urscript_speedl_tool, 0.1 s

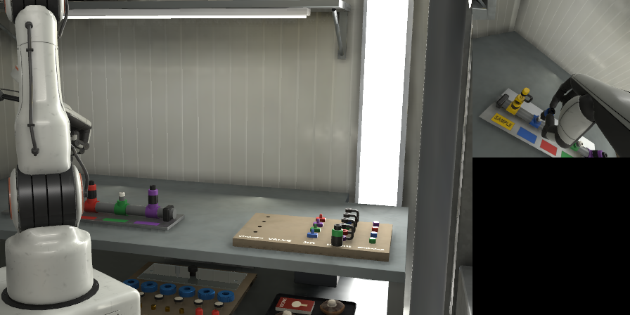R -464 345 1622, 1 100 0, 28 0 96, 7, tips 24 46 154, 26 85 157, 9 64 89, -15 61 80, -31 60 72. Base. Camera 472, 0 19 98, 100 -1 0

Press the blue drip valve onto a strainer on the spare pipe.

speedl(in_tool([-0.001, 0.000, -0.003, 0.00, 0.00, 0.00]), a=5)
rq_move(255)
set_thumb([0.000, 0.000, 0.000])
set_index([0.000, 0.000, 0.000])
set_middle([0.000, 0.000, 0.000])
set_ring([0.000, 0.000, 0.000])
set_little([0.000, 0.000, 0.000])
set_base([0.000, 0.000, 0.00])
